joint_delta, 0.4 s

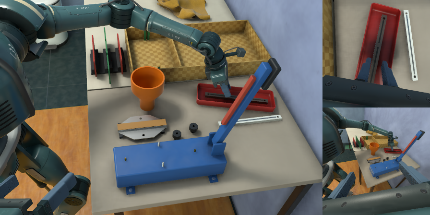R joints 18 60 31 126 -48 88 -46, 301 -243 359, 20 90 -39, 93 -5 38, 110. L joints 78 42 -85 58 -104 58 19, 672 366 47, 44 1 -90, 1 -100 0, 27. Torso joints 430. Base. Camera 517 -490 847, -6 67 -74, 99 13 4

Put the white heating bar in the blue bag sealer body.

R499499501500499501499500 L534434465506467554659509 T501 B500500500
